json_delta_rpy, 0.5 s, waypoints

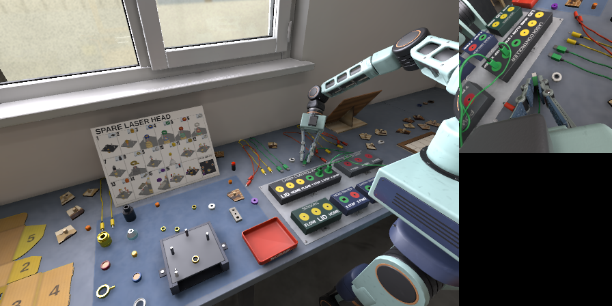R 460 9 20, -48 51 -71, 73 69 0, 13. Base. Camera -118 592 587, 76 -32 -57, -41 -91 -4

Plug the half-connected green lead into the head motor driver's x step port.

{"arm": {"position": {"x": -9.1, "y": 4.1, "z": 20.0}, "rotation": {"roll": 0.0, "pitch": -0.2, "yaw": -0.1}, "grip": 0.00}, "base": {"forward": -0.2, "left": 0.2, "turn_left": 0.0}}
